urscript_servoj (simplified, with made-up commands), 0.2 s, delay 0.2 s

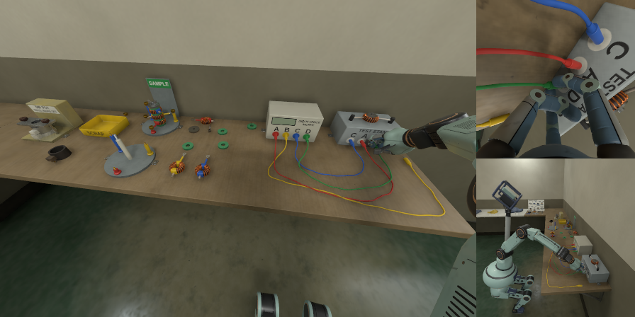R joints 29 27 73 44 37 -57, 688 -264 854, 67 2 -75, 75 3 67, 18, tips 0 28 101, 10 -3 140, -12 -3 141. Torso joints 34. Base. Camera 100 222 1279, 70 11 -70, 15 -99 0
servoj([0.5082, 0.4710, 1.2767, 0.7699, 0.6396, -0.9943])
rq_move(223)
set_thumb([0.000, 0.028, 0.101])
set_index([0.010, -0.003, 0.140])
set_middle([-0.012, -0.003, 0.141])
set_torso([0.034])
set_base([0.000, 0.000, 0.0000])

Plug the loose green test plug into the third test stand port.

rq_move(206)
set_thumb([0.000, 0.028, 0.102])
set_index([0.020, 0.003, 0.140])
set_middle([-0.021, 0.002, 0.140])
set_base([0.000, 0.000, -0.0003])
